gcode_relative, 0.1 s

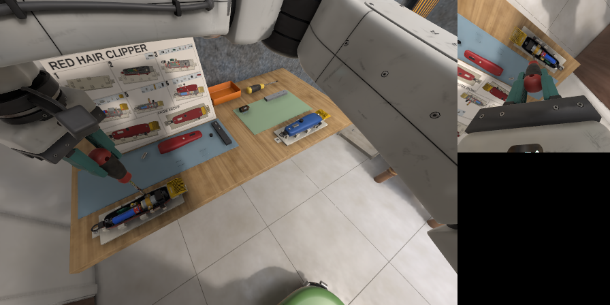R 751 294 1060, -1 -1 -100, -74 67 0, 31. Base. Head -28 54. Camera 506 161 1303, 51 -27 -81, -47 -88 0

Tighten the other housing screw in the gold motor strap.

G91 G1 X0.3 Y-0.7 Z0.0 A-0.1 B-0.1 C-12.4 S21.2
